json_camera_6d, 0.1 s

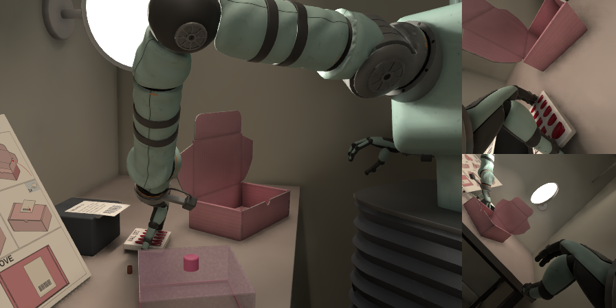R 349 28 1232, -63 74 24, -76 -65 1, 43, tips 12 11 104, 18 67 105, 4 67 105. L -157 165 903, -26 94 21, -6 20 -98, 81, tips 13 13 102, 18 -89 104, 3 -86 106. Base. Camera 1120, 3 -98 -17
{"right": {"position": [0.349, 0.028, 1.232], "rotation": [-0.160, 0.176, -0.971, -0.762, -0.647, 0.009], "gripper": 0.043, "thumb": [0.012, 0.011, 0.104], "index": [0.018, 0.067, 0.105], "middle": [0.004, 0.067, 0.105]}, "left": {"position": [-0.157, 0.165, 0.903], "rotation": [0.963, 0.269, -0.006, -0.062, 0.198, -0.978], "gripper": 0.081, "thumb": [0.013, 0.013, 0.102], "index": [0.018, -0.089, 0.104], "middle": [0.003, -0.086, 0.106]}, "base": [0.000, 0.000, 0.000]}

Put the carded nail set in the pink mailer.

{"right": {"position": [0.349, 0.028, 1.232], "rotation": [-0.160, 0.175, -0.972, -0.761, -0.649, 0.009], "gripper": 0.043, "thumb": [0.012, 0.011, 0.104], "index": [0.018, 0.068, 0.105], "middle": [0.004, 0.068, 0.105]}, "left": {"position": [-0.141, 0.140, 0.892], "rotation": [0.961, 0.273, -0.040, -0.096, 0.196, -0.976], "gripper": 0.073, "thumb": [0.013, 0.000, 0.105], "index": [0.018, -0.081, 0.106], "middle": [0.003, -0.081, 0.106]}, "base": [0.000, 0.000, 0.000]}
